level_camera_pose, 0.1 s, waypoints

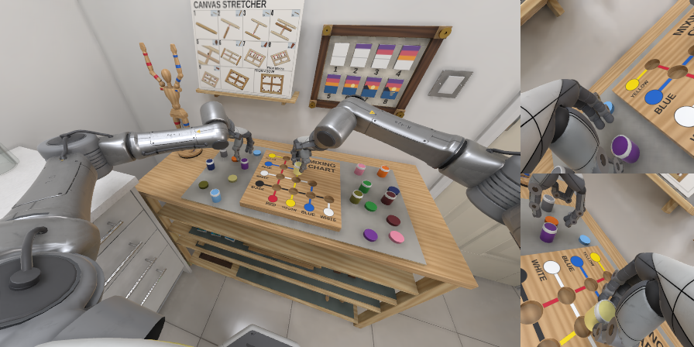R 142 417 509, -1 100 2, -22 -2 98, 27, tips 15 27 134, 25 71 136, 6 71 135, -11 47 60. L -70 443 616, 1 100 2, -54 2 -84, 50, tips 13 -18 134, 26 -84 135, 6 -84 135, -11 -43 72. Base. Camera 529, 0 67 74, 100 0 0
R536604377499600502478498598027t500500500i500500500m500500500r500500500 L483611404501600502446502416050t500500500i500500500m500500500r500500500 B500500500

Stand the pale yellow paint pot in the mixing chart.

R536604377499600502479498598013t501512498i499494498m500495498r500499500 L483611404502600501446502416050t500501500
